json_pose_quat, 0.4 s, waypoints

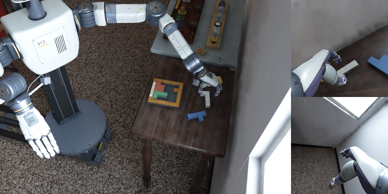R 600 -245 334, 0 0 -100, 100 0 0, 96, tips 15 -12 123, 21 106 124, 4 106 125, -13 107 122, -28 104 102. L 661 540 48, 0 0 -100, -68 -73 0, 57, tips 15 -11 125, 24 -83 126, 6 -83 125, -10 -40 66, -22 -39 59. Camera 1203 -284 1209, -49 38 -79, 61 79 0
{"right": {"position": [0.600, -0.245, 0.334], "rotation": [0.000, -0.707, -0.707, 0.000], "gripper": 0.096, "thumb": [0.015, -0.012, 0.123], "index": [0.021, 0.106, 0.124], "middle": [0.004, 0.106, 0.125], "ring": [-0.013, 0.107, 0.122], "little": [-0.028, 0.104, 0.102]}, "left": {"position": [0.661, 0.540, 0.048], "rotation": [0.000, 0.931, -0.365, 0.002], "gripper": 0.057, "thumb": [0.015, -0.011, 0.125], "index": [0.024, -0.083, 0.126], "middle": [0.006, -0.083, 0.125], "ring": [-0.010, -0.040, 0.066], "little": [-0.022, -0.039, 0.059]}}

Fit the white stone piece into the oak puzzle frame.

{"right": {"position": [0.599, -0.245, 0.334]}, "left": {"position": [0.661, 0.540, 0.020], "gripper": 0.043, "thumb": [0.015, -0.018, 0.125], "index": [0.024, -0.074, 0.126], "middle": [0.006, -0.074, 0.125]}}
